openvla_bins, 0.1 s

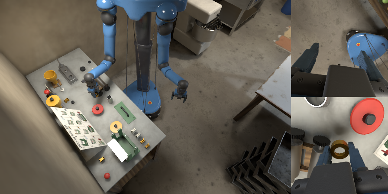R -434 -24 1471, -2 55 84, -27 80 -53, 41. L 283 21 1469, -1 51 86, -97 -23 12, 94. Base. Camera 1380, 1 -51 -86

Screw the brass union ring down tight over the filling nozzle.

113 115 132 125 128 133 83 128 128 128 128 128 128 255 128 128 128
